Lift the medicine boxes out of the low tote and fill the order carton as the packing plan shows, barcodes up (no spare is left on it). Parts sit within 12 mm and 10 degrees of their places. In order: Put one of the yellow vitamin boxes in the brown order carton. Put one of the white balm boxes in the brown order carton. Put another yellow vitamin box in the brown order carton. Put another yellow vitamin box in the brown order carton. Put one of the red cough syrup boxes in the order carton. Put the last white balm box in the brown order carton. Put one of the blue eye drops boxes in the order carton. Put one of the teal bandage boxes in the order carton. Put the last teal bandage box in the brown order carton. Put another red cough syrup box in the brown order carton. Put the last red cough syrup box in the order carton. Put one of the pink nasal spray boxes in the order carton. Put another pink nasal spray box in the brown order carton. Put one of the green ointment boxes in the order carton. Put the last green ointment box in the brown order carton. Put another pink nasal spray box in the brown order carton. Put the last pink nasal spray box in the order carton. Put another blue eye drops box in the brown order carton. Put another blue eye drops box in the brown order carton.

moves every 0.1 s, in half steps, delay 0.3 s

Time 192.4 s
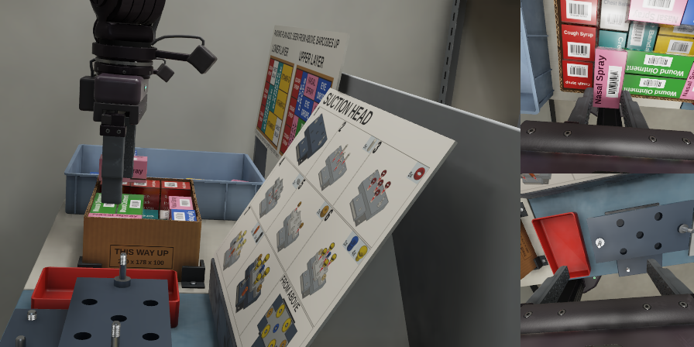C512 R465550439500600500508500400110e409464395 L440565544500600500515500401038e435461609

L496540503
L496554503e509530486
L495548502e509526486
L495532502e503518495
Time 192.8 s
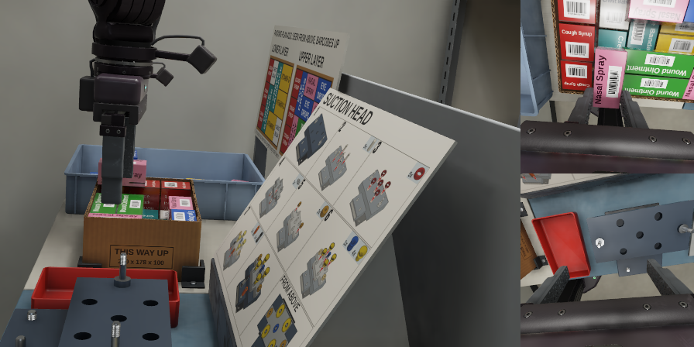C512 R465551439500600500508500400110e409464395 L440567544500600500514500401038e435463609

L495516502
hold
hold
hold
